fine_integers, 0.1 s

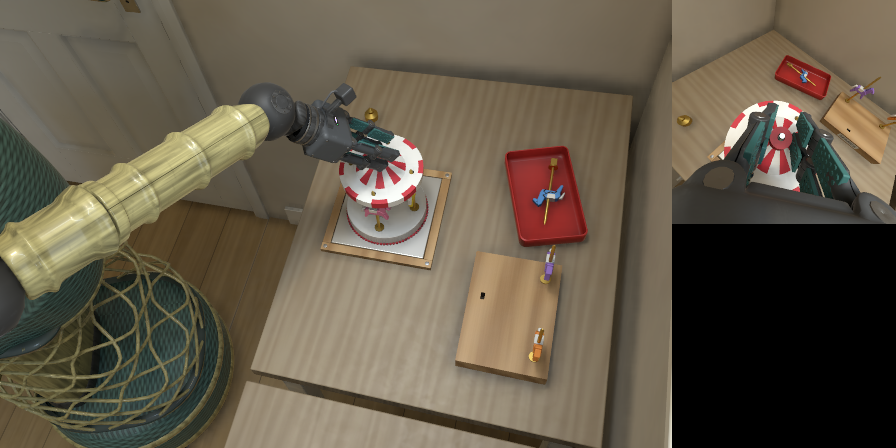R 827 -83 212, 69 7 -72, 9 -100 -1, 27. Camera 817 -785 1177, -7 51 -86, 98 -11 -15
82687,-8324,21178,-28747,-1291,-11547,2734

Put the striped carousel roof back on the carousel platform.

82705,-8339,21158,-28753,-1295,-11546,4951
